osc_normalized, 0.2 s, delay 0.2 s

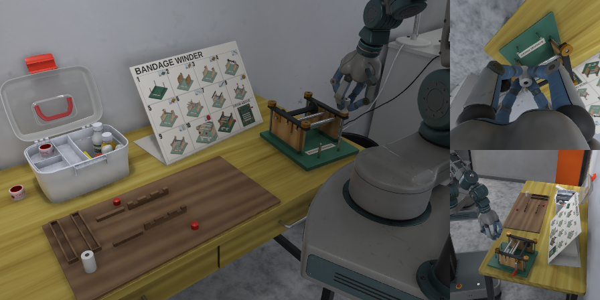R 245 -387 182, 21 -11 -97, 93 -28 24, 18, tips 0 -19 157, 19 0 157, 0 18 157, -18 0 156. Base. Camera 32 637 624, 44 -73 -52, -86 -52 0

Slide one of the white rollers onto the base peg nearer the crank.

[0.000, -0.001, -0.168, 0.000, 0.000, 0.000, 0.95, 0.000, 0.000, 0.000, 0.000, 0.000, 0.000, 0.000, 0.000, 0.000, 0.000, 0.000, 0.000, 0.000, 0.000, 0.000]
